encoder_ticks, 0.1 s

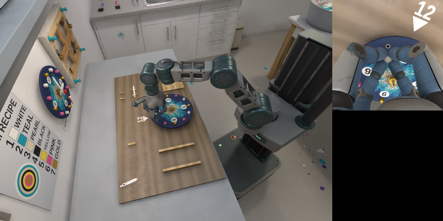R joints -15 54 35 68 1 77 92, 581 -254 105, 0 0 -100, -67 -75 0, 11, tips 0 -15 157, 15 0 157, 0 15 157, -15 0 157. Torso joints 542. Base. Camera 786 300 839, -27 -57 -77, -87 50 -6
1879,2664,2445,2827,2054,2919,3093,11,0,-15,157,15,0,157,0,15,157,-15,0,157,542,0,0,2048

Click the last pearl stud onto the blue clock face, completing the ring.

1878,2667,2453,2833,2052,2906,3093,0,0,-11,155,9,0,154,0,8,154,-8,0,154,542,0,0,2048
